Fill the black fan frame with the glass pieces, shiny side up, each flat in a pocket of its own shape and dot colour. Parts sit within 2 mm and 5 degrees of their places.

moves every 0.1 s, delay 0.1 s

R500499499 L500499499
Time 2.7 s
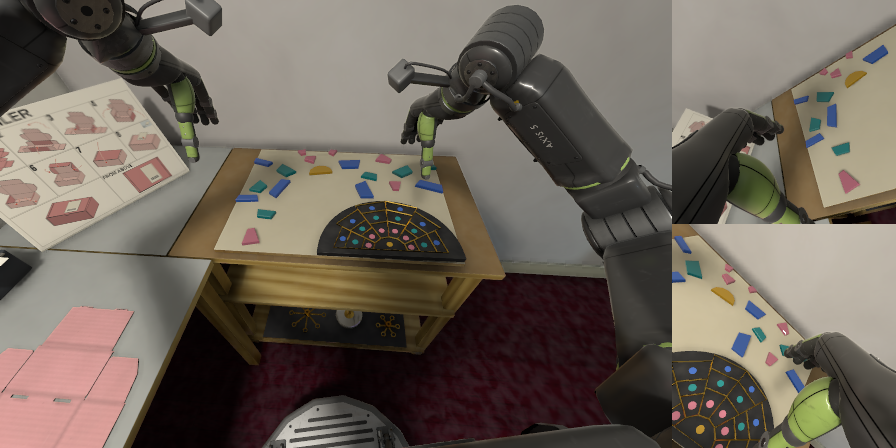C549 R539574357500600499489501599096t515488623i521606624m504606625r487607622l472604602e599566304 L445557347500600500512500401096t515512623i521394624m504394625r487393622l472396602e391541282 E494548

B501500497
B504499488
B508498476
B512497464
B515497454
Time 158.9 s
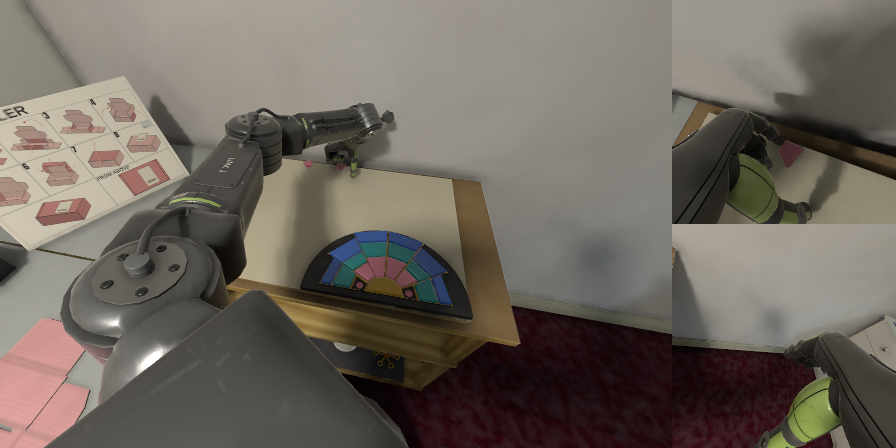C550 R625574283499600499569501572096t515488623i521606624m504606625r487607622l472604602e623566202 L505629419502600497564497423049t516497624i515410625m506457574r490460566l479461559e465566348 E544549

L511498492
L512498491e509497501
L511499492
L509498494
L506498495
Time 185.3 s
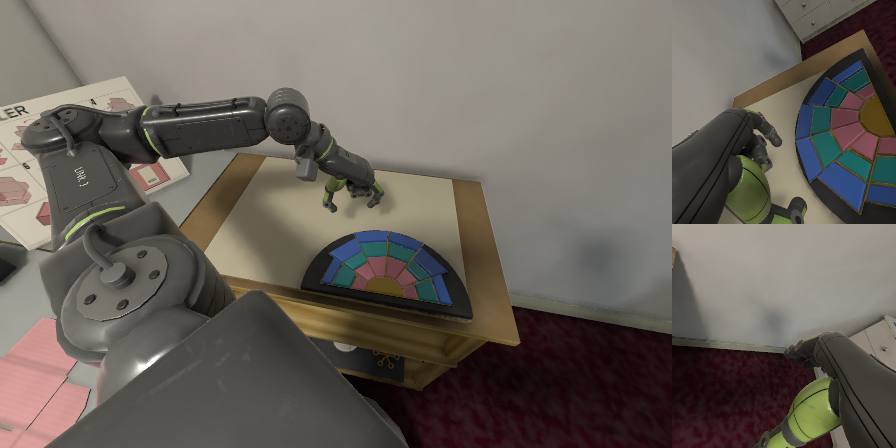C550 R625574283499600499569501572096t515488623i521606624m504606625r487607622l472604602e623566202 L509598345501600500401501484042t515492617i515414618m506456574r490460566l479461559e411555327 E544549

hold
hold
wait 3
L500500498
hold
hold
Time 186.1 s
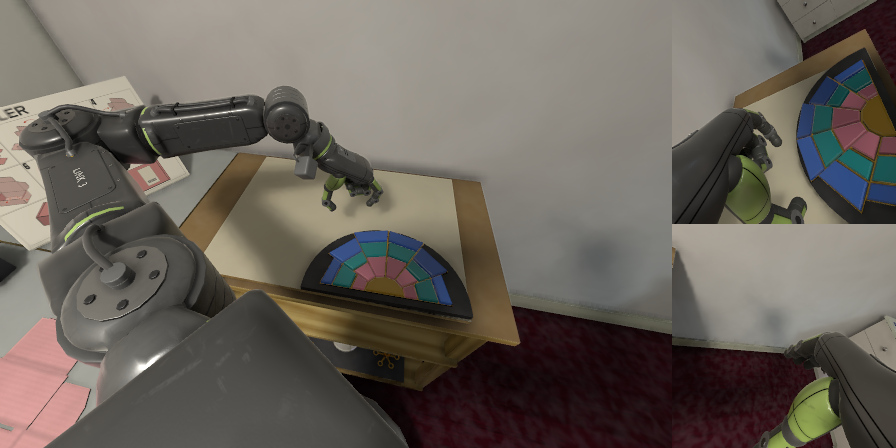C550 R625574283499600499569501572096t515488623i521606624m504606625r487607622l472604602e623566202 L509598345501600500401501483042t515492617i515414618m506456574r490460566l479461559e411555327 E544549

hold
hold
hold
hold
hold
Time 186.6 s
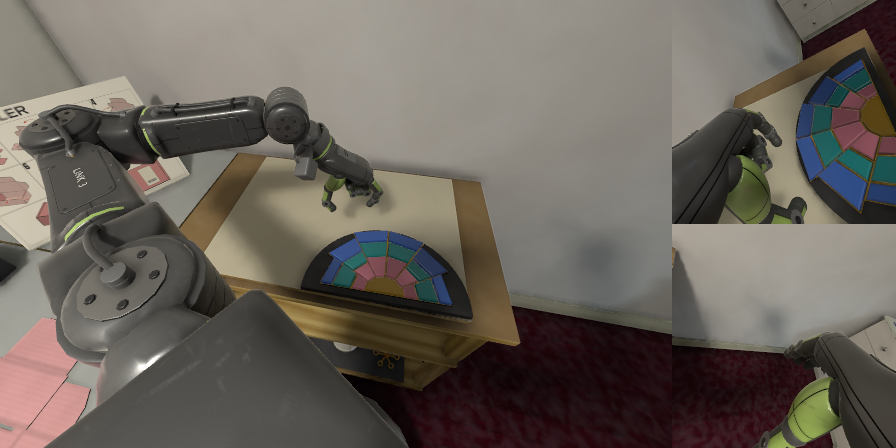C550 R625574283499600499569501572096t515488623i521606624m504606625r487607622l472604602e623566202 L509598345501600500401501483042t515492617i515414618m506456574r490460566l479461559e410555327 E544549

hold
hold
hold
hold
hold
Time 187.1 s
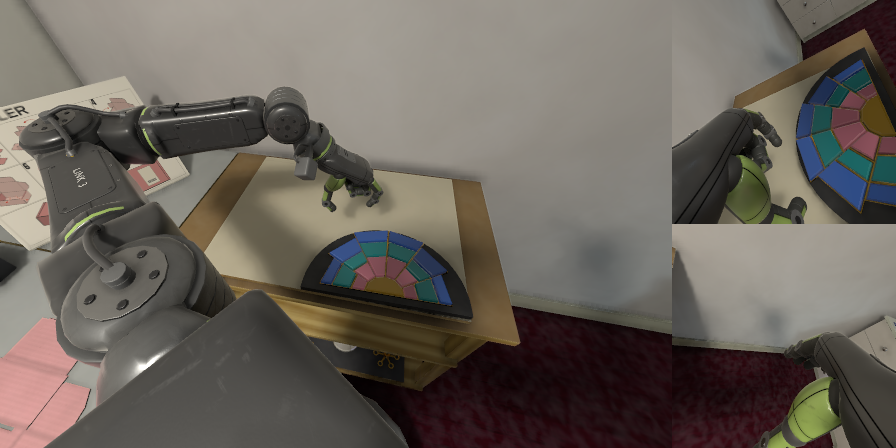C550 R625574283499600499569501572096t515488623i521606624m504606625r487607622l472604602e623566202 L509598345501600500401501483042t515492617i515414618m506456574r490460566l479461559e410555327 E544549

done
